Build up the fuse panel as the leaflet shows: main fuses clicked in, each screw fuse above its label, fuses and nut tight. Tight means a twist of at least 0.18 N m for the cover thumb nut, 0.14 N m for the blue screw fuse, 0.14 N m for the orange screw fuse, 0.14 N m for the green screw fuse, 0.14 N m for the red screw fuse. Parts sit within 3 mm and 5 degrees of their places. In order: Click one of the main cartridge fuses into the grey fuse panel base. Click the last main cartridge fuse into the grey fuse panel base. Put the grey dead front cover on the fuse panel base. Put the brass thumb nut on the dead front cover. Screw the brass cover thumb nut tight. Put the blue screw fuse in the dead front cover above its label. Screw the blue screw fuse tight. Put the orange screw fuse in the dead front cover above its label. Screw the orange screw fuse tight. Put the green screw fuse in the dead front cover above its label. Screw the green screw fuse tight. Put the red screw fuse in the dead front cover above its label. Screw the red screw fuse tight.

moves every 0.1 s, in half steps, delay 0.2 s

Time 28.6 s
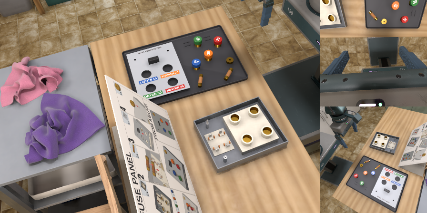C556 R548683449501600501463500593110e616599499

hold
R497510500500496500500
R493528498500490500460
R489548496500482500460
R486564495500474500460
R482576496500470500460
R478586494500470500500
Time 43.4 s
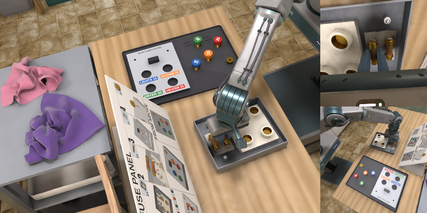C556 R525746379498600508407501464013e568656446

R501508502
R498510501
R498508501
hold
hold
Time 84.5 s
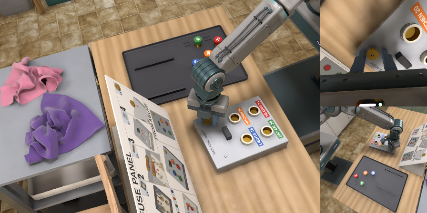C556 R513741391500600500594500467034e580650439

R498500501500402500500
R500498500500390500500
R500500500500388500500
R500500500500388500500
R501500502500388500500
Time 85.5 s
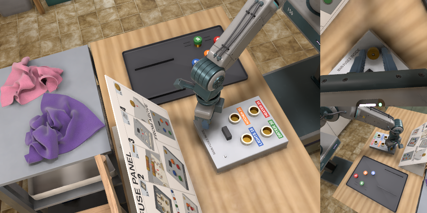C556 R513741391500600500512500599034e571648448

R500500500500388500500
R500500500500388500500
R500500500500388500500
R500500500500388500500e477506523
R498500501500388500500
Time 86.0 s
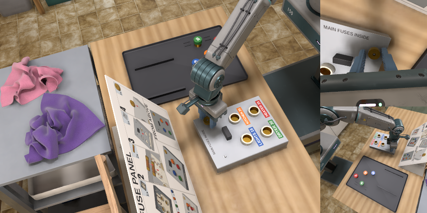C556 R513741391501600501420500560034e566649453

R500500503500388500500
R501500502498386501500
R502500499498386501500
R500500500500388500500
R500500500500388500500
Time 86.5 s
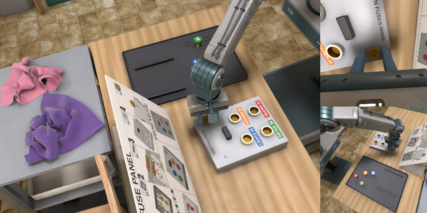C556 R513741392501600500409501459034e560650459

R500500500500388500500
R498498501498388501500
R500500500498388501500
R501500502500388500500
R500500500500406500500
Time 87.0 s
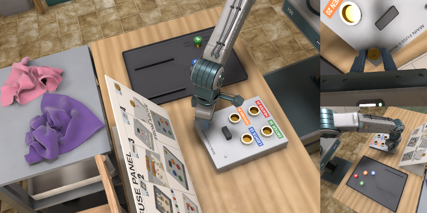C556 R512741391500600500491500400034e556653463

R497500500500448500500
R500500500
hold
hold
R500500500500500500466
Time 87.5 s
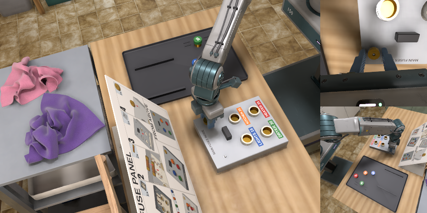C556 R513741391501600501544500410034e554655464

hold
hold
hold
R500500500500518500500
R500500500500562500500
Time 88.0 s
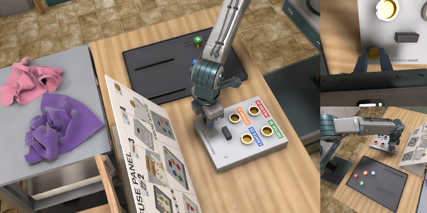C556 R513741391501600501544500410023e554655464

R500500500500598500500
R500500500500610500500
R500500500500612500500
R500500500500612500500
R501500502500612500500e513490487
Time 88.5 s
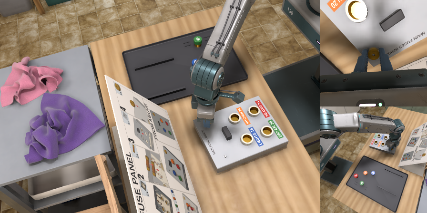C556 R513741391501600500463501407023e557652461

R501500502500612500500
R501500502500612500500
R501500502502614499500
R501500502502614499500
R501500502502612499500
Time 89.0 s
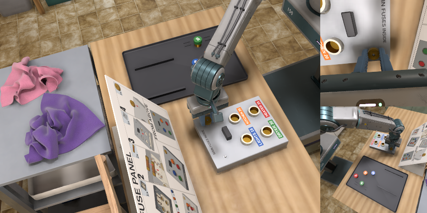C556 R512741391500600500401500486023e562650457

R501500502502612499500
R501500502502612499500
R503500500499612498500
R503500500499612498500
R503500500502612499500
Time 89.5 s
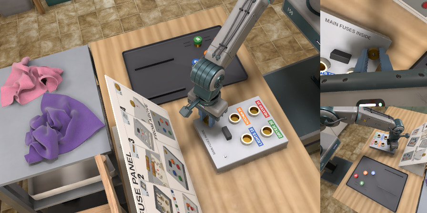C556 R512741391500600500439500579023e567648452

R503500500502612499500
R503500500499612498500
R503500500499614498500
R503500500500614500500
R503500500502612499500
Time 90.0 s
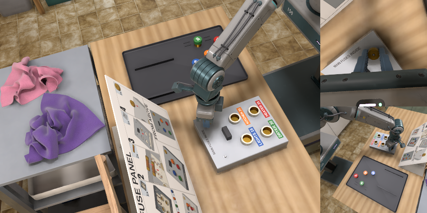C556 R512741392500600500540500592023e572648447

R503500500500612497500
R503500500500612500500
R503500500500612500500
R503500500500612500500
R502500499502606499500
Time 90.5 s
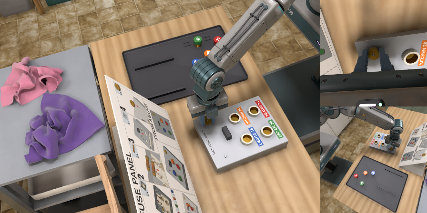C556 R512741392500600500599500511023e577649441

R502500499502590499500
R502500499500568500500
R500500500500536500500
hold
hold
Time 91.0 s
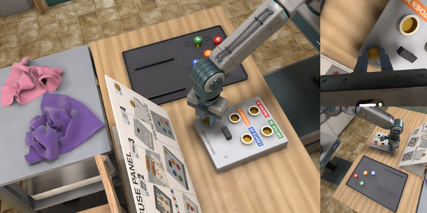C556 R512741391500600501583500444024e580651438

R502498499499502498515
R502494499499502498511
R500482500
R498470501500498500500
R500454503500484503500
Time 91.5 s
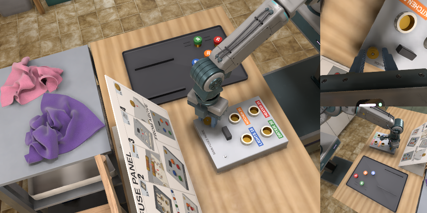C556 R513739391501600501582499443035e580651438

R499444508500466500512
R499442524500444500500
R493450543500430500500
R494462561500424500500
R494478571500422500500
